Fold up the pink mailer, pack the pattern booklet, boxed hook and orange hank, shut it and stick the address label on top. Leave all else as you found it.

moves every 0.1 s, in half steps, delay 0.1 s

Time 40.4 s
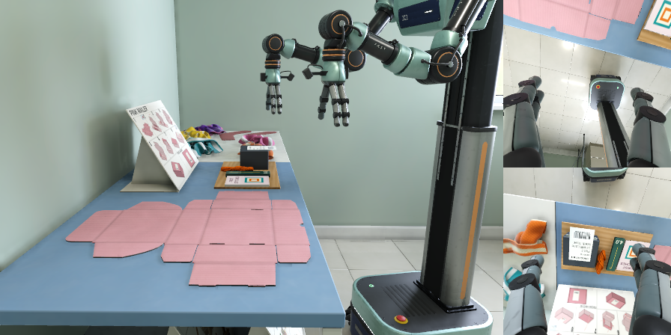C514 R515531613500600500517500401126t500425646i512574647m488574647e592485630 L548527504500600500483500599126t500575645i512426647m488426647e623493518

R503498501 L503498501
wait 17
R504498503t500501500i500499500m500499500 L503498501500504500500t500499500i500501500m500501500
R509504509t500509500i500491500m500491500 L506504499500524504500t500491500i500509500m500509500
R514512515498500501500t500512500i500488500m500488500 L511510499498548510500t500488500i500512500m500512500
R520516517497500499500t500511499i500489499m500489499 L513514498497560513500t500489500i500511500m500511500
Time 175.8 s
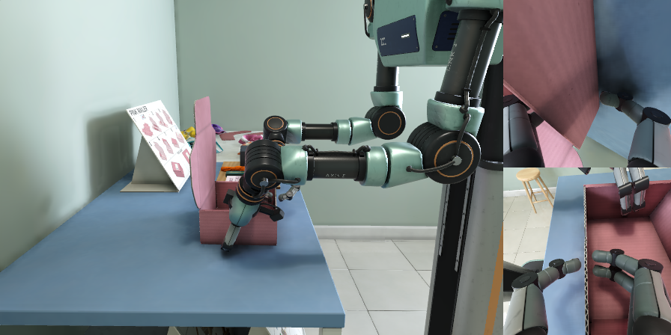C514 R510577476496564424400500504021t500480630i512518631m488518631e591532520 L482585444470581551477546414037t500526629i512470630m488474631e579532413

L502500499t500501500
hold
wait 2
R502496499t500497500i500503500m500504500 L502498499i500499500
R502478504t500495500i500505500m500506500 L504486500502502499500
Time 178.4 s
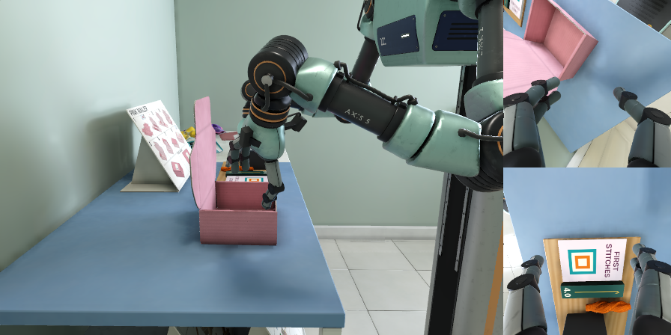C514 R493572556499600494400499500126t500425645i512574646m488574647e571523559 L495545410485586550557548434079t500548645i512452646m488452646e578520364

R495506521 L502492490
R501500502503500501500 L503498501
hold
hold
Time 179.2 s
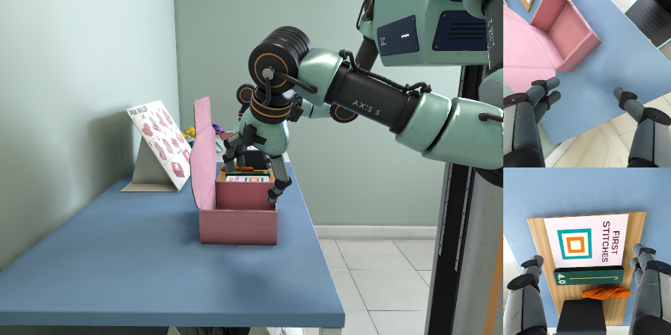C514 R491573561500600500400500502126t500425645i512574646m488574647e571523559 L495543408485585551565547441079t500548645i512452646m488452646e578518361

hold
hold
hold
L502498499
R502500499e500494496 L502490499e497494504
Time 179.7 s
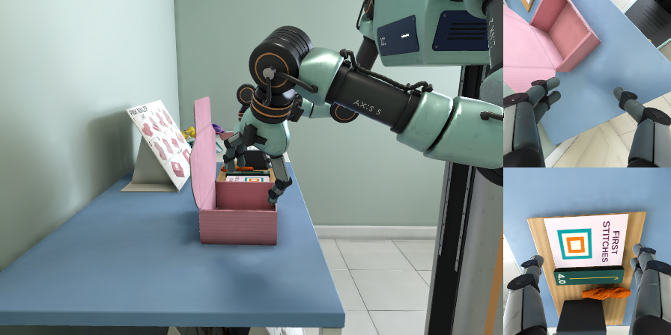C514 R491573561500600500400500502126t500425645i512574646m488574647e571523559 L495543407485585551565547441079t500548645i512452646m488452646e578518361

Re501486493 L502480499e497484504
Re502476490 L502472499e498474505
R503500501e501472488 L503468501e498470505
Re501468488 L503462501e498464505
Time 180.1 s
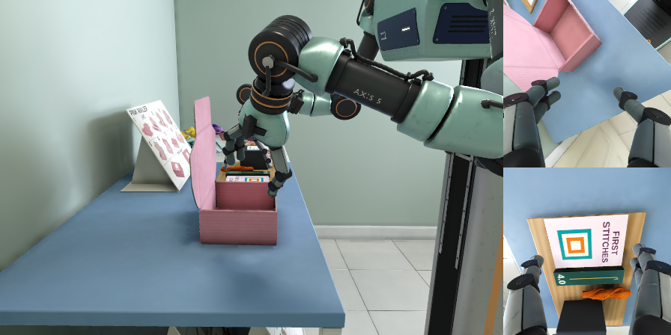C514 R491573561500600500400500502126t500425645i512574646m488574647e571520558 L495539407485585551565547441079t500548645i512452646m488452646e578515360

Re500466487 L503460501e497462504
R502498499e498466487 L502460499e499462503
Re498468487 L502464499e499466503
Re497474490 L502470499e499472503
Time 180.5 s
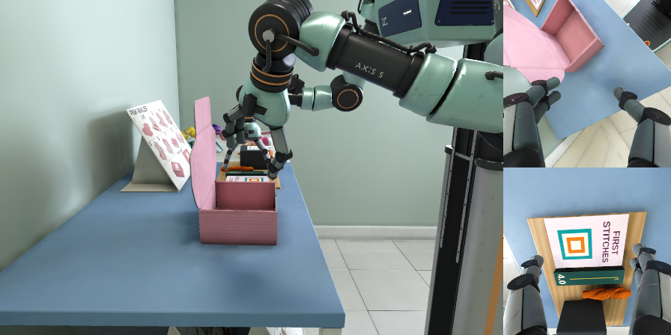C514 R491574561500600500400500502126t500425645i512574646m488574647e571512555 L495530407485585551565547441079t500548645i512452646m488452646e578505361

Re499480494 L502476499e497480504
R502496499 L503484501e497488504
R502496499
hold
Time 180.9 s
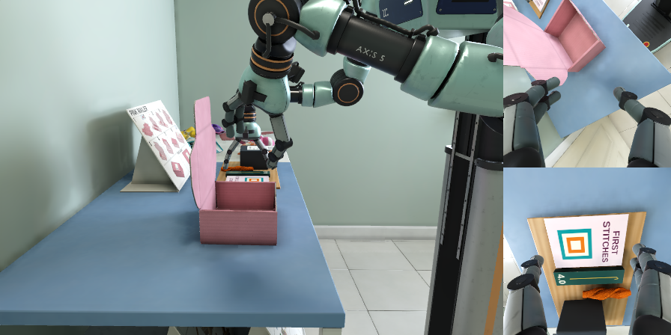C514 R491573561500600500400500502126t500425645i512574646m488574647e570509554 L495527408485585551565547441079t500548645i512452646m488452646e578502361

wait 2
R503498501
R504498503 B499500502
R504498507500502500500 B499499504
R504498509 B498499506
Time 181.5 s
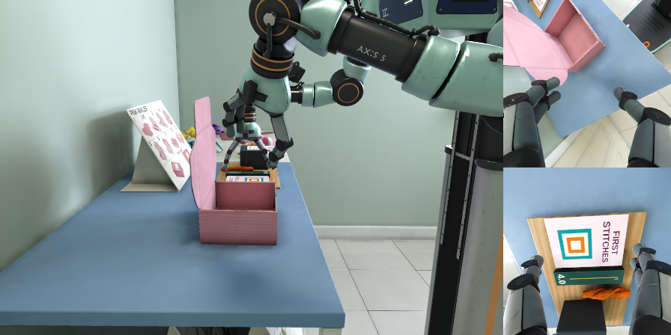C514 R491574561500600500400500501126t500425645i512574646m488574647e571509554 L496527407484585551566547441079t500548645i512452646m488452646e578502361

R508498512500504500500 B497499507
R509498513500504500500 B496499510
R510498515501506502500 L504498498 B495498512
R509498518501506502500 B495498514
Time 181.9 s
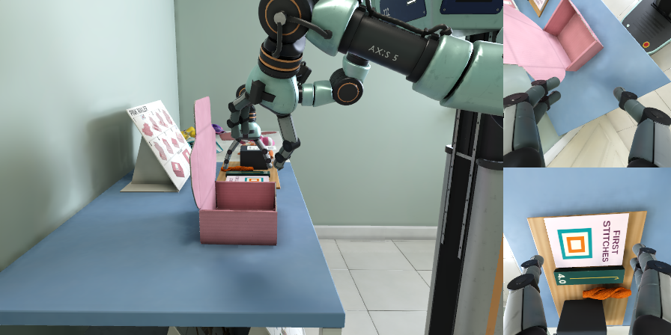C514 R491573561500600500400500502126t500425645i512574646m488574647e571508555 L498527405483585550567547443079t500548645i512452646m488452646e582502361

R511498522500506500500 B494498515
R512496523500506500500 B494498517
R513498527500508500500 B493497519
R513498527498508501500 B492497520
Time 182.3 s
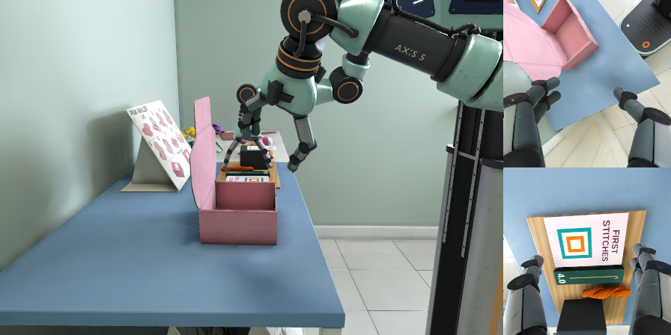C514 R491573561500600500400500502126t500425645i512574646m488574647e571507558 L504527401481585550570547446079t500548645i512452646m488452646e589502360

R514498529500508500500 B491497521
R517498530500510500500 B491497522
R517498530500510500500 B492496523
R516498532500510500500 B491496524
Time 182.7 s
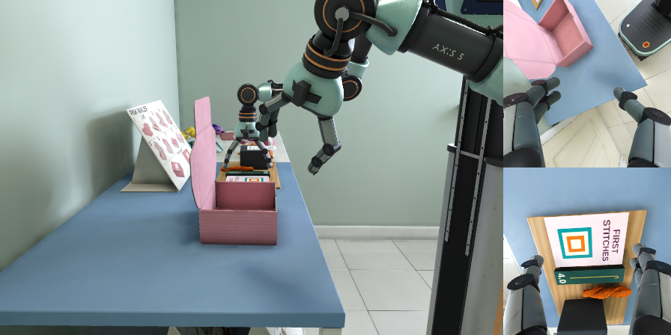C514 R492573561500600500400500503126t500425645i512574646m488574647e571505562 L511527396478585548573547450079t500548645i512452646m488452646e598502361

R514498533500510500500 B491497525
R515498535500510500500 B490497525
R519498533500510500500 B490496526
R520498535500510500500 B490496526
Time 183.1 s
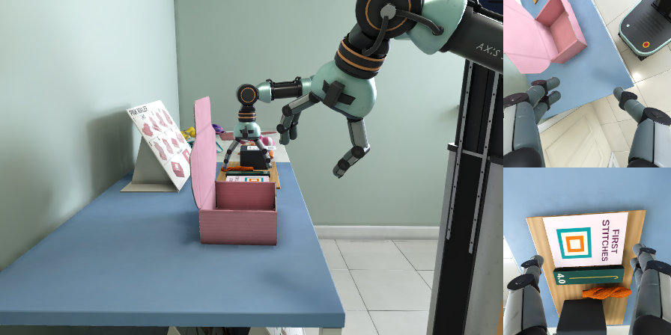C514 R491574561500600500400500503126t500425645i512574646m488574647e570502568 L521527391474585546577547456079t500548645i512452646m488452646e613502363

R517498534498510501500 B491496525
R517498534500510500500 B490496526
R516498532500510500500 B490496525
R516498532500510500500 B491497524
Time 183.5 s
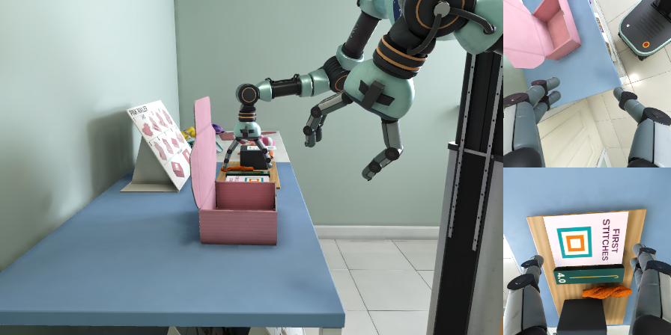C514 R491574561500600500400500502126t500425645i512574646m488574647e568498573 L531527387471585544579547462079t500548645i512452646m488452646e624502365

R516498532500510500500 B491497523
R515498530500510500500 B491497523
R516498528500508500500 B492497522
R515498526500508500500 B493497521
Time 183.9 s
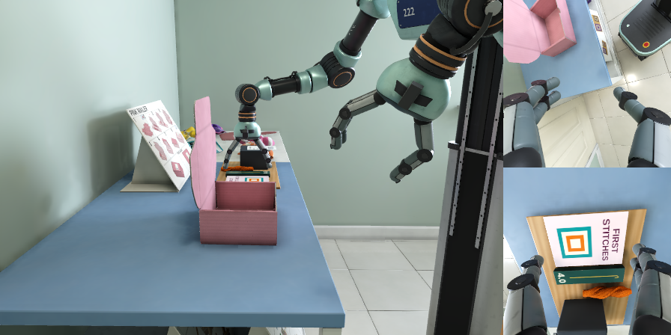C514 R491573562500600500400500503126t500425645i512574646m488574647e567494577 L540527383468585542582547467079t500548645i512452646m488452646e634502368

R512498525500508500500 B493497519
R512498523500508500500 B493497517
R511498522501506502500 B494498515
R511498517500504500500 B495498514
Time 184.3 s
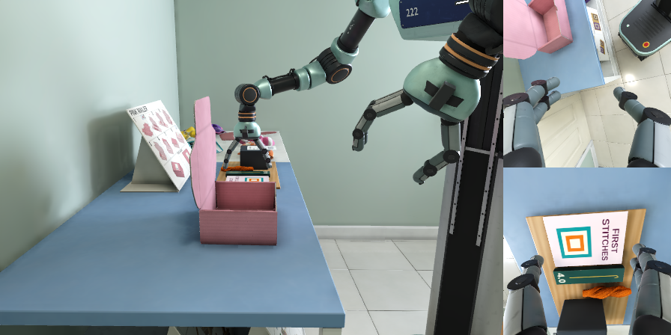C514 R491573562500600500400500503126t500425645i512574646m488574647e565492579 L546527381466585541583547471079t500548645i512452646m488452646e640502370

R508498516500504500500 B495498512
R506498513500504500500 B496498510
R506498513 B497499508
R506498508500502500500 B498500506
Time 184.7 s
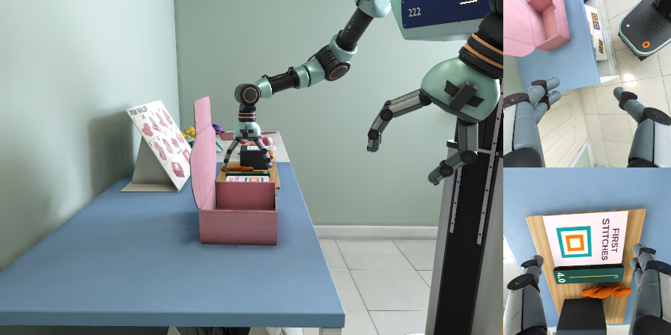C514 R491573562500600500400500502126t500425645i512574646m488574647e564489581 L551527380465585540584547474079t500548645i512452646m488452646e645502372

R504498504 B498500504
hold
hold
hold
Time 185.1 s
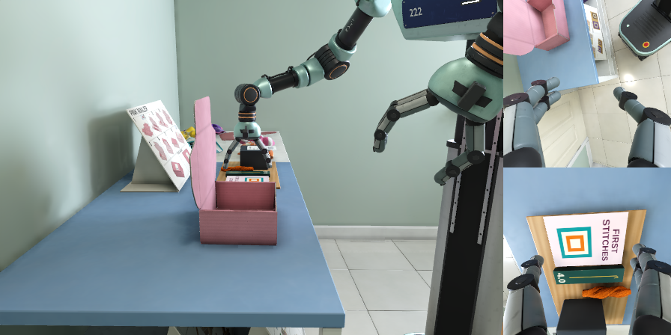C514 R491573561500600500400500502126t500425645i512574646m488574647e564488582 L552527380464585539584547475079t500548645i512452646m488452646e647502373

hold
Rt500499500i500501500m500501500
Rt500493496i500507497m500507497
Rt500483490i500517491m500517491
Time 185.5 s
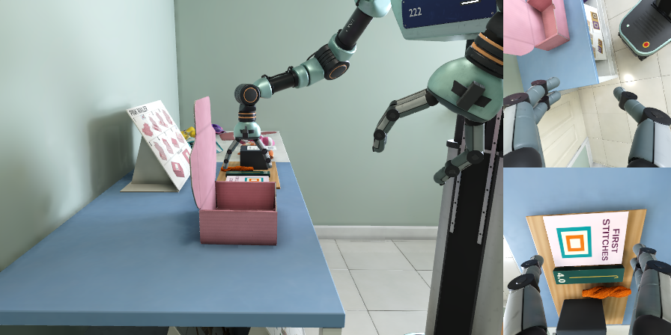C514 R491574562500600500400500502126t500423645i512576646m488576646e564488582 L552527380464585539584547474079t500548645i512452646m488452646e647502373

Rt500478483i500524485m500523485
Rt500480484i500521485m500521485
hold
Ri500506495
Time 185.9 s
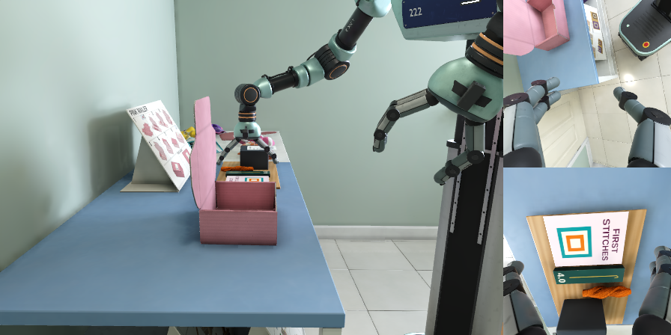C514 R491573562500600500400500502126t500400627i512600631m488600631e564488582 L552527380464585539584547474079t500548645i512452646m488452646e647502373

hold
hold
R502512495t500507506i500492505m500492505
R501530493t500504504i500499501m500499501
R501546493t500503502i500498502m500497502
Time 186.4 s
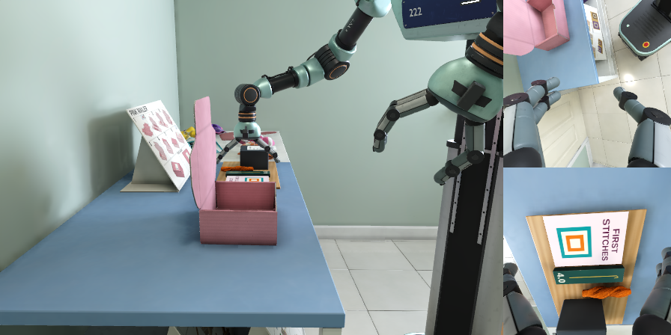C514 R491575561500600500400500502126t500401629i512598631m488598631e564491579 L552527380464585539584547474079t500548645i512452646m488452646e647502373

R501552497t500504503i500497502m500496502
R502546499t500506505i500491505
R503534501t500504504i500491505m500495503
R502518499t500504503i500497501m500495503
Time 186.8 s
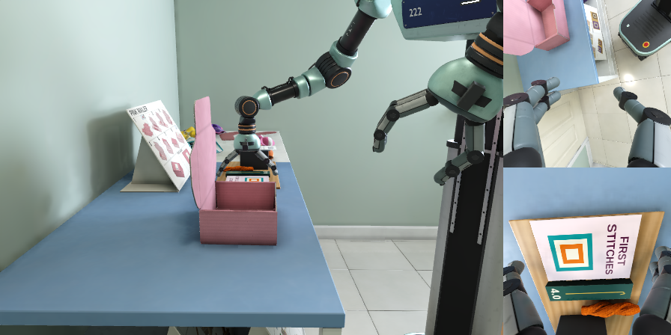C514 R491584560501600500400501502126t500405632i512595634m488595633e564496574 L552527380464585539584547474079t500548645i512452646m488452646e647502373

Rt500502501i500501499m500499501
Rt500507504i500497501m500495502
Rt500503502i500496503m500496503
Rt500510507i500488508m500488508
